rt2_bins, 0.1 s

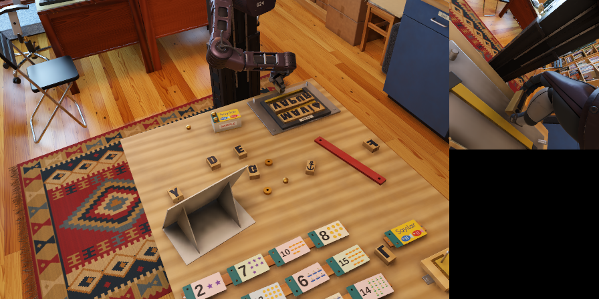R 315 -98 43, 6 21 -98, -97 25 0, 45, tips 12 9 105, 20 67 105, 5 66 105, -9 36 47, -18 35 43. Base. Camera 1285 -1077 1005, -59 41 -70, 62 78 -7

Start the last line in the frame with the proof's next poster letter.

0 134 127 127 128 128 128 158 128 128 128 128 128 128 128 128 128 128 128 128 128 128 128 128 128 128
